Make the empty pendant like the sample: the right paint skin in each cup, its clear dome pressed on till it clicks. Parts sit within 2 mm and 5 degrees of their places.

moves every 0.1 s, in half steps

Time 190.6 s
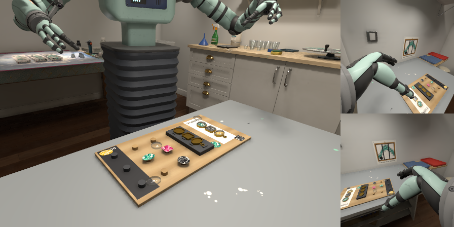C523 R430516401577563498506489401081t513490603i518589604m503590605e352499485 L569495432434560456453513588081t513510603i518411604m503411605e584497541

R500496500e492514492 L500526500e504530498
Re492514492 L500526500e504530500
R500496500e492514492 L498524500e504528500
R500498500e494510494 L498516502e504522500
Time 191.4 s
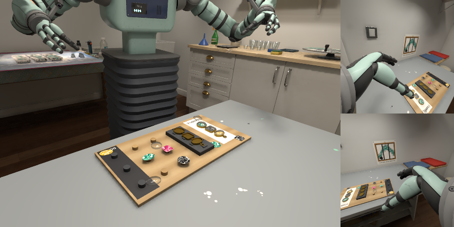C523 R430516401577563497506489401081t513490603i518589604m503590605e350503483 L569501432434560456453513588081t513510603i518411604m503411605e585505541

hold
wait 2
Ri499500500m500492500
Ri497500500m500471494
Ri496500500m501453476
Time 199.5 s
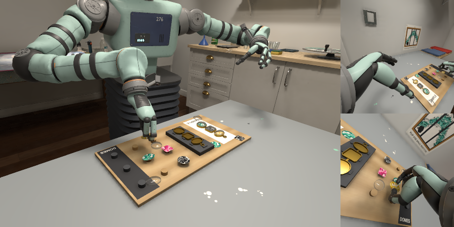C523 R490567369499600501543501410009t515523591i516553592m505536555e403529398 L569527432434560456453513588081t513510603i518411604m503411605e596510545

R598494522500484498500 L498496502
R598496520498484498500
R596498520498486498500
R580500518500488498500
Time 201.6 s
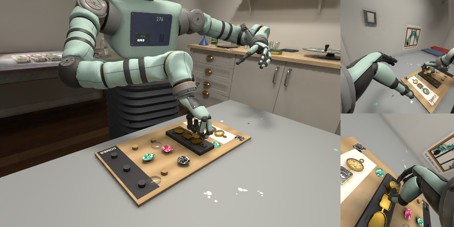C523 R521568375500600500557500418009t516524591i516553592m505537553e433532397 L569527432434560456453513587081t513510603i518411604m503411605e596510545

R496514498498490500500
R496514498498492500500
R498508500t500507497i500493496
R498502502t500502499i500497499
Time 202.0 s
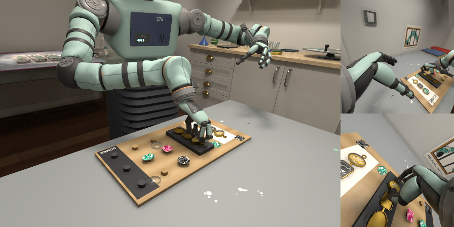C523 R521572375500600499561500421009t516524591i516553592m505537553e432533398 L569527432434560456453513588081t513510603i518411604m503411605e596510545

Rt500499500i500501500
Rt500498500
Rt500497500i501503500
Rt499496500i499506500m500499503
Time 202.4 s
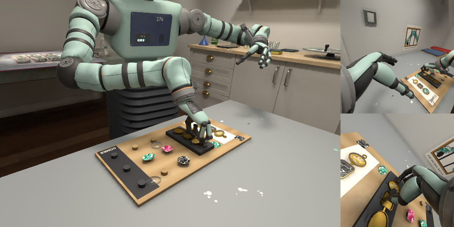C523 R521572375500600500561500421012t516522591i516554592m505537553e432533398 L569527432434560456453513587081t513510603i518411604m503411605e596510545

Rt499498500m500500505
Rm500500505
Rt499500500m500500505
Ri499500500m500500504
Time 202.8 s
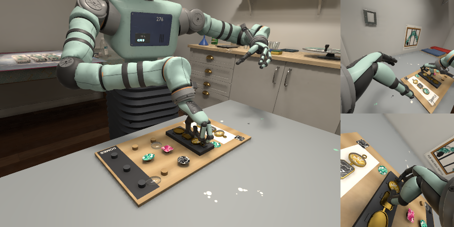C523 R521572375500600499561500421016t515520591i515559592m505537558e432533398 L569527432434560456453513588081t513510603i518411604m503411605e596510545

Rm500500504
hold
hold
R498488502
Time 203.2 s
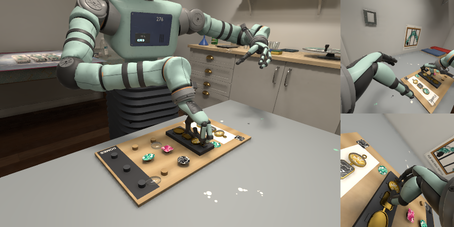C523 R521572375500600500561500421016t514520591i514559592m505537562e432533398 L569527432434560456453513588081t513510603i518411604m503411605e596510545

R500478502500498500500t500498500i500502500
R514470502500492500500t499497500i499503500e514478488
R530464502500484500500t499497500e526474488
R542470504502476500500i500502499
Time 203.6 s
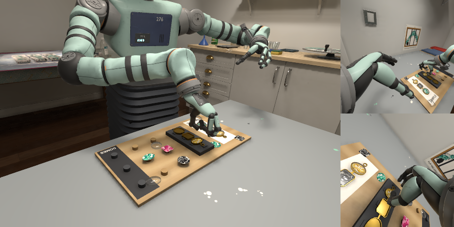C523 R526565375500600500568500427020t514517591i514562592m505537562e434529396 L569527432434560456453513587081t513510603i518411604m503411605e596510545

R548482504500474500500
R538494502500480498500
R522502504500486498500
R510502502
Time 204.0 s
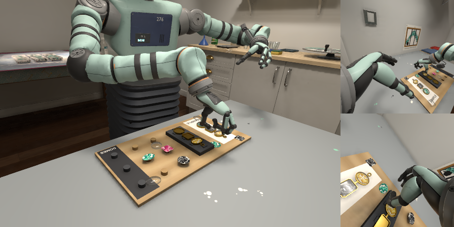C523 R533565376500600500577500437021t513516591i514563591m505537562e441527396 L569527432434560456453513587081t513510603i518411604m503411605e596510545

R502502502500498500500
hold
R496498500
hold
hold
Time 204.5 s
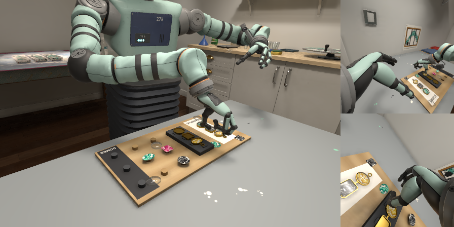C523 R534566376500600500578500437021t513516591i514563591m505537562e441527396 L569527432434560456453513587081t513510603i518411604m503411605e596510545

R502512506
R506528512
R504536510
R502538506
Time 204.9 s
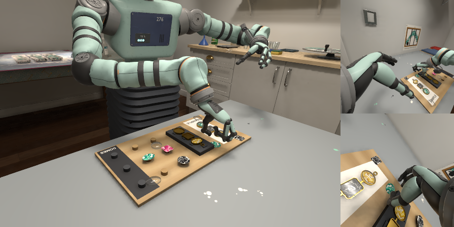C523 R535573377499600500578500437021t513516591i514563591m505537562e442530398 L569527432434560456453513587081t513510603i518411604m503411605e596510545

R500530504
R498518502t500503500i500497500
Rt501505500i501495501
R498500502
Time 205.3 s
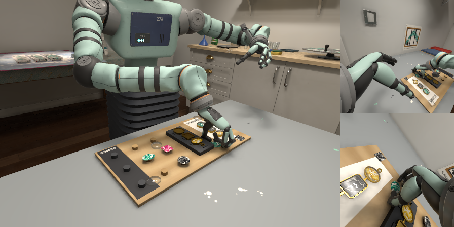C523 R535576377500600500578500437017t514519591i514559592m505537562e443532399 L569527432434560456453513588081t513510603i518411604m503411605e596510545

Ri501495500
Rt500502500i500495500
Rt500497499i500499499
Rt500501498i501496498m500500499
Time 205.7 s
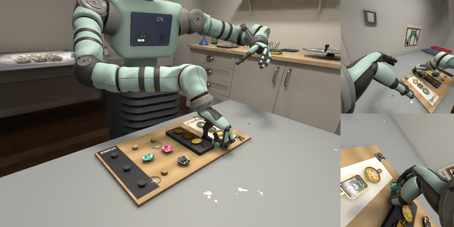C523 R535577377500600500578500437016t514519591i514557592m505537562e443532399 L569527432434560456453513587081t513510603i518411604m503411605e596510545

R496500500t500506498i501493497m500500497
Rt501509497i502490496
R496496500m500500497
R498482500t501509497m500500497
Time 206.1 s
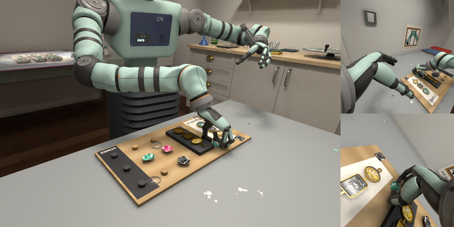C523 R535576377499600500578500437015t515520591i515557591m505537559e443532399 L569527432434560456453513587081t513510603i518411604m503411605e596510545

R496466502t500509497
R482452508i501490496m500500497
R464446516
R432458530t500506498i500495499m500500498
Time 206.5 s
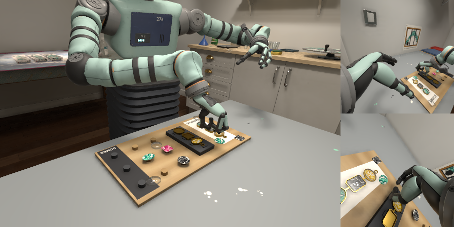C523 R532568379500600500578500437003t514528588i516548588m505537556e439530397 L569527432434560456453513588081t513510603i518411604m503411605e596510545

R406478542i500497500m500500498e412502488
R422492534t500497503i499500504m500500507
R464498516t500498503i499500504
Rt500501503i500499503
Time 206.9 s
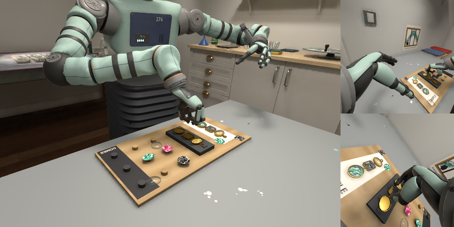C523 R517565385500600500578500437001t514528590i515547592m505537561e425530395 L569527432434560456453513587081t513510603i518411604m503411605e596510545

Rt500504501i500496501
R500496502500500500500t500505500i501495499m500500501
R504496500500498498500t500495500i499508500
R518494496500494500500t499488500i498515500
